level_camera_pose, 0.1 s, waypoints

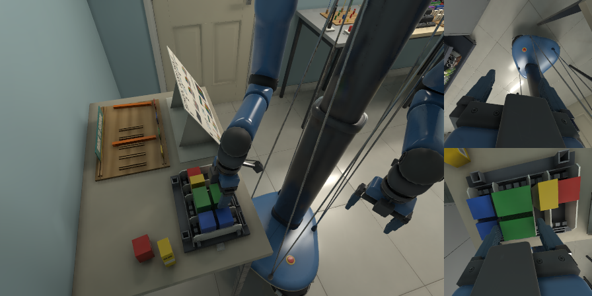R 9 662 393, -17 98 -5, -28 0 96, 79. L 416 609 295, 0 100 0, -76 0 65, 94. Base. Camera 762, 2 76 66, 100 -3 0
R502666348483598495472500596079 L604652324500600500424500565094 B500500500

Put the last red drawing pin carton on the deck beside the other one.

R502661348483598495472500596079 L604652324500600499424500565094
